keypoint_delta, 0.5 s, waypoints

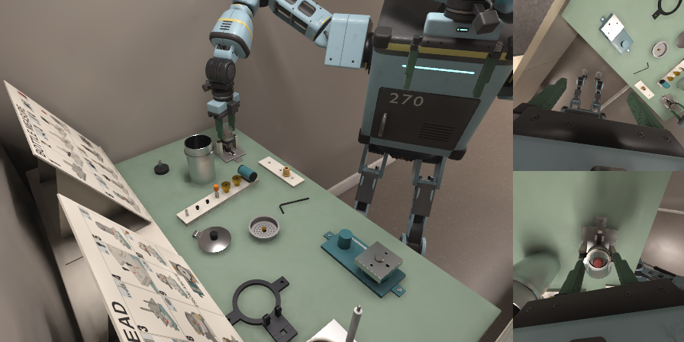R -117 578 984, 0 100 0, 54 0 84, 52. L 343 266 603, 0 100 0, -93 0 37, 110. Camera 666, -2 61 80, 100 3 0

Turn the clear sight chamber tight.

R501501500573500497425500501 L500500500
